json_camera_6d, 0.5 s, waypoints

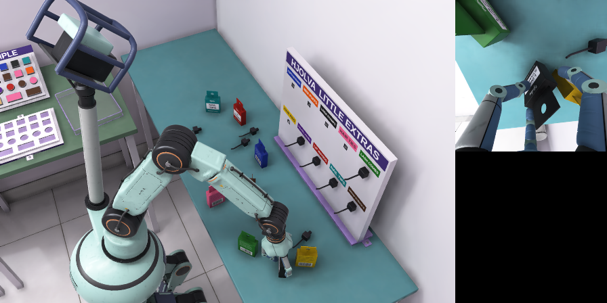R 168 353 1448, 14 65 75, 99 -3 -17, 68, tips 0 -10 146, 51 28 147, -51 28 147. Base. Camera 2231, -2 -64 -76
{"arm": {"position": [0.168, 0.353, 1.448], "rotation": [0.087, -0.761, 0.642, 0.986, -0.027, -0.166], "gripper": 0.068, "thumb": [0.000, -0.010, 0.146], "index": [0.051, 0.028, 0.147], "middle": [-0.051, 0.028, 0.147]}, "base": [0.000, 0.000, 0.000]}

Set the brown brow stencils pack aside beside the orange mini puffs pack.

{"arm": {"position": [0.166, 0.347, 1.441], "rotation": [0.087, -0.761, 0.642, 0.986, -0.027, -0.166], "gripper": 0.064, "thumb": [0.000, -0.010, 0.146], "index": [0.048, 0.027, 0.147], "middle": [-0.048, 0.027, 0.147]}, "base": [0.000, 0.000, 0.000]}
